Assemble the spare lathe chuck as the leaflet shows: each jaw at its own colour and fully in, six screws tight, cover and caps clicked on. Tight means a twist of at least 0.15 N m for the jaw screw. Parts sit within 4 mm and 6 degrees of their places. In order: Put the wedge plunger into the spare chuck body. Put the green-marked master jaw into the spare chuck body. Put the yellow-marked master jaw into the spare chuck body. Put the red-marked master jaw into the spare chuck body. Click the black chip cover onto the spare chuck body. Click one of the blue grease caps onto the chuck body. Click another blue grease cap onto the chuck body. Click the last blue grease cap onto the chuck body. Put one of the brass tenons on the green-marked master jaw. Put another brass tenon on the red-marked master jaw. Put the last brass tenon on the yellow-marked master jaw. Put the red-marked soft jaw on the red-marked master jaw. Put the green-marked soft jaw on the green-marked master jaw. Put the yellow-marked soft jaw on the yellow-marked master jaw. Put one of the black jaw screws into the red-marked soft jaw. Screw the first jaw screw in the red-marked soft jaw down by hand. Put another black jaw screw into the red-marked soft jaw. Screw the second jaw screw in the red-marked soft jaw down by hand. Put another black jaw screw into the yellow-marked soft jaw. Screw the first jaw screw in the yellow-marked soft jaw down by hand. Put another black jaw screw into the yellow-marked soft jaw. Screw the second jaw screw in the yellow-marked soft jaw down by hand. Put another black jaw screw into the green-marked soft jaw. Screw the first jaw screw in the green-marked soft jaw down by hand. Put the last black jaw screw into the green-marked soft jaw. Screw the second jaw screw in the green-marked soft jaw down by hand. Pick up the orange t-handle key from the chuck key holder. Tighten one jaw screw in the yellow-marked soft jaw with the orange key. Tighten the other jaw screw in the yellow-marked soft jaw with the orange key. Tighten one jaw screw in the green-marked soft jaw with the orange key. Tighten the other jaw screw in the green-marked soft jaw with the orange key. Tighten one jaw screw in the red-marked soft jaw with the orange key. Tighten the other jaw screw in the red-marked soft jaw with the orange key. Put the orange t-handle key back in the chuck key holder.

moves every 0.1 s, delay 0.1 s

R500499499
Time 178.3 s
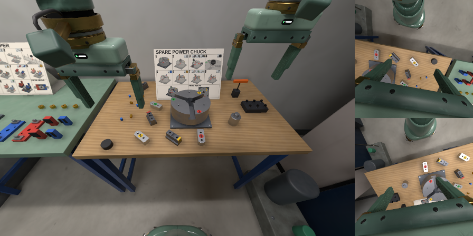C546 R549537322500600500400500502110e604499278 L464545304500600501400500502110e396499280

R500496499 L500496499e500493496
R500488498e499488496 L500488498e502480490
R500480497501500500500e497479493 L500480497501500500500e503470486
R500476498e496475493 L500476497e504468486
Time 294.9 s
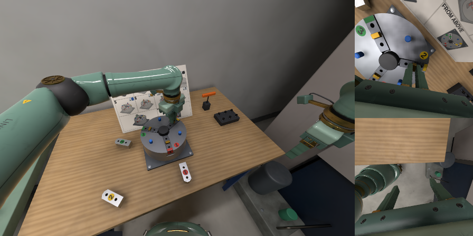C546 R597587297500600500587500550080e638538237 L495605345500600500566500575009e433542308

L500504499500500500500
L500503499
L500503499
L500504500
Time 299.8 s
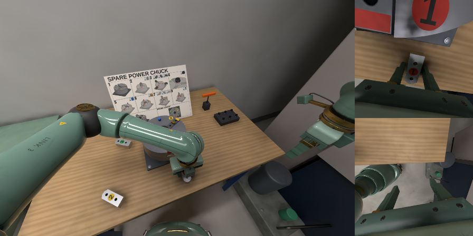C546 R597587297500600500587500550080e638538237 L508631295500600500596500527031e438561305

hold
L500500499
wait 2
L500484500
L500467500
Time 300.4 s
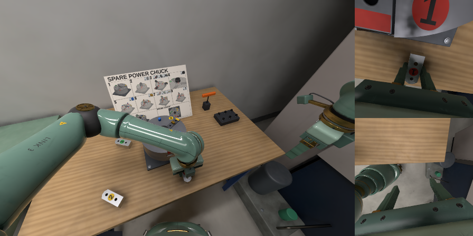C546 R597587297500600500587500550080e638538237 L508631295500600500596500528032e438561305

L499453500500498500500
L499448501500494500500
L497454504499482500500
L494467507499470500500
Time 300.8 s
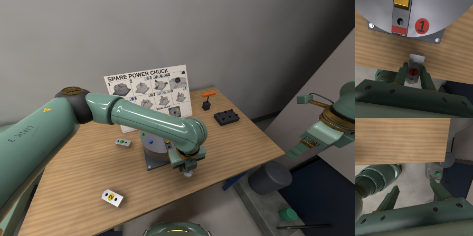C546 R597587297500600500587500550080e638538237 L508616295501600500595499530032e437547308

L493478508499465501500
L492485508499464501500
L493489508500464500500e494484498
L493492508500464500500
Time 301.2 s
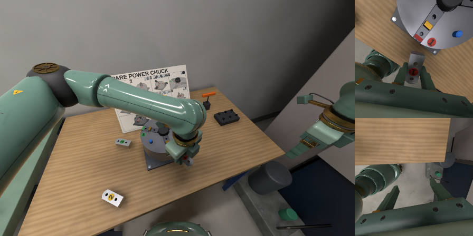C546 R597587297500600500587500550080e638538237 L505603298501600500568500573032e434534308

L492494509500464500500
L493495509500464500500
L493496508500464501500
L493497508500465501500
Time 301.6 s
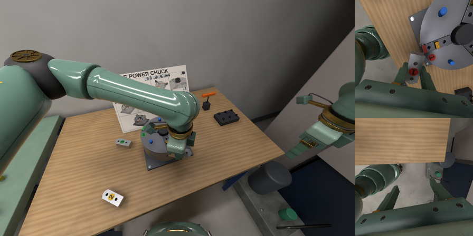C546 R597588297500600500587500550080e638538237 L502601303501600500520499598032e431528307

L493498508500465500500
L492498508500464500500
L492498508500464500500
L493498508500464500500
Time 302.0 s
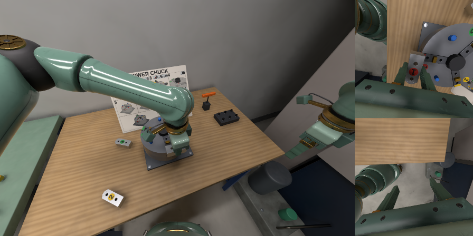C546 R597588297500600500587500550080e638538237 L499600306501600501466500594032e430523306

L493498508500464500500
L493498508500464500500
L493498508500464500500
L493498508500464500500
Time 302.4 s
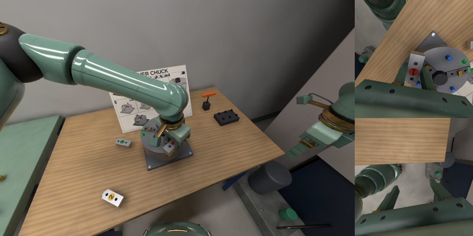C546 R597588297500600500587500550080e638538237 L496600310500600501422500562032e429517304

L492499508500464501500
L492498508500464501500
L493498508500464500500
L493499508500466500500
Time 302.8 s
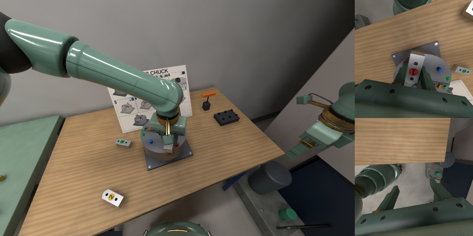C546 R597588297500600500587500550080e638538237 L493599314499600501401499512032e429512302

L494503506500472500500
L496506504500480500500
L498504502500490500500
L499500501500497500500
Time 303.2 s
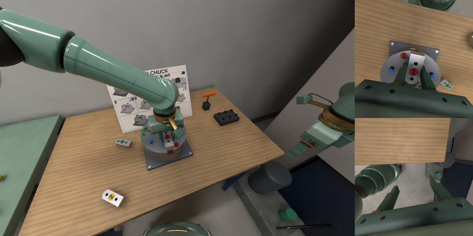C546 R597588297500600500587500550080e638538237 L490601317500600501405500470032e430509301

hold
hold
L500499499
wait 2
L501499499
hold
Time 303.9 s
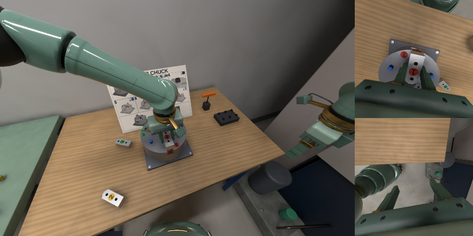C546 R597588297500600500587500550080e638538237 L490601317499600501405500467032e430509301

L500499499
hold
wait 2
L499501500501500501500
L499503501
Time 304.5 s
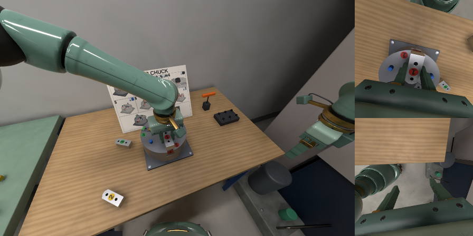C546 R597588297500600500587500550080e638538237 L490601317499600501405500467032e430509301

L499503501501501500500
L499503500
L499503499
L500504499
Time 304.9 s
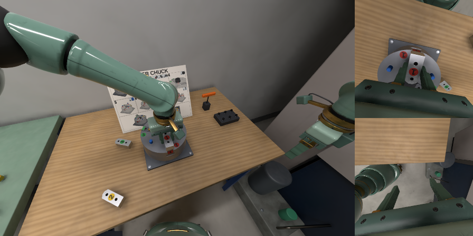C546 R597588297500600500587500550080e638538237 L490603317499600502405500468032e431510302

L500504500
L500505500
L500504499
L500503499
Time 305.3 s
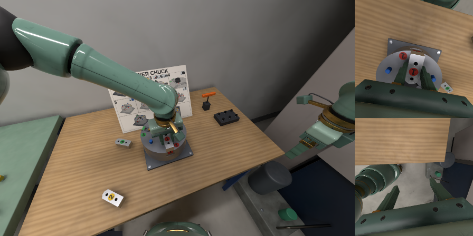C546 R597588297500600500587500550080e638538237 L490605317499600502405500468032e431511302

hold
hold
L500499500
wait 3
L500500499500500500514
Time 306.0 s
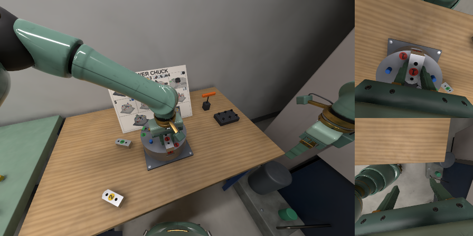C546 R597588297500600500587500550080e638538237 L490605317499600502405500468032e431511302

L500500499500500500510
hold
hold
L500499500
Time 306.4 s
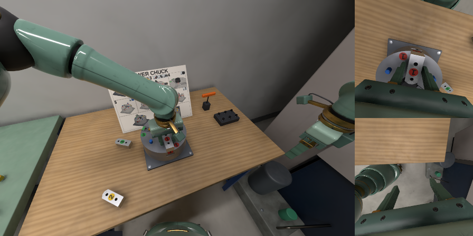C546 R597588297500600500587500550080e638538237 L490606317499600502405500468042e431511302

L500490500
L499478499
L490474501500495500500
L478477505500489500504
